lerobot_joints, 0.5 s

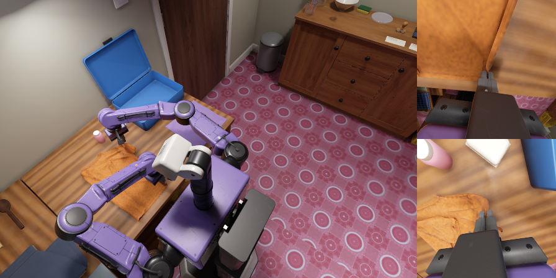R joints 100 15 81 59 -53 -105 93, 643 -92 86, 13 -5 -99, -28 -96 1, 5. L joints 120 12 66 115 -49 -69 109, 346 -44 35, 0 -9 -100, -2 -100 9, 2. Torso joints 608. Base. Camera -128 196 1085, 33 -45 -83, -83 -56 -3
{"right_j1.pos": 99.9, "right_j2.pos": 14.6, "right_j3.pos": 81.4, "right_j4.pos": 58.7, "right_j5.pos": -52.7, "right_j6.pos": -104.6, "right_j7.pos": 92.9, "right_grip.pos": 5, "left_j1.pos": 120.5, "left_j2.pos": 12.4, "left_j3.pos": 66.1, "left_j4.pos": 115.3, "left_j5.pos": -49.2, "left_j6.pos": -69.0, "left_j7.pos": 109.5, "left_grip.pos": 3, "t1.pos": 607.6, "forward.pos": 0.0, "left.pos": 0.0, "turn_left.pos": 0.0}

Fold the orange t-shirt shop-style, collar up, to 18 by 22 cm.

{"right_j1.pos": 102.5, "right_j2.pos": 6.2, "right_j3.pos": 81.8, "right_j4.pos": 57.6, "right_j5.pos": -57.4, "right_j6.pos": -102.2, "right_j7.pos": 84.7, "right_grip.pos": 7, "left_j1.pos": 120.5, "left_j2.pos": 21.6, "left_j3.pos": 66.4, "left_j4.pos": 121.6, "left_j5.pos": -52.4, "left_j6.pos": -66.2, "left_j7.pos": 107.1, "left_grip.pos": 0, "t1.pos": 606.0, "forward.pos": 0.1, "left.pos": 0.0, "turn_left.pos": 0.0}
